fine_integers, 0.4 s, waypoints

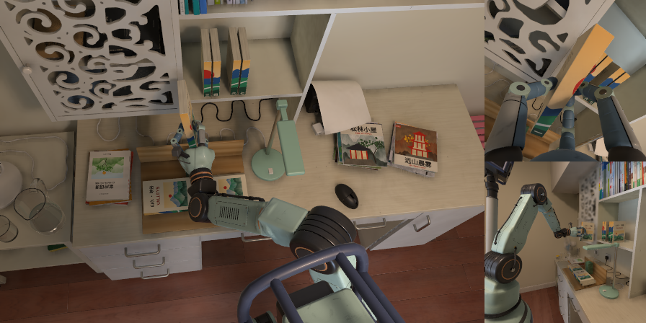R 615 205 426, 99 -16 -5, -16 -98 11, 14, tips 0 -21 146, 6 11 142, -5 11 142. Base. Camera 33 375 1457, 38 -23 -90, -37 -92 8
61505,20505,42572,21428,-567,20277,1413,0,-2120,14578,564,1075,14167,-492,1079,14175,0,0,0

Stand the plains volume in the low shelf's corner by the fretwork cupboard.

62028,18760,44896,21613,-1634,20901,0,0,663,12993,-1339,-732,12381,1450,-847,12325,1,27,-1
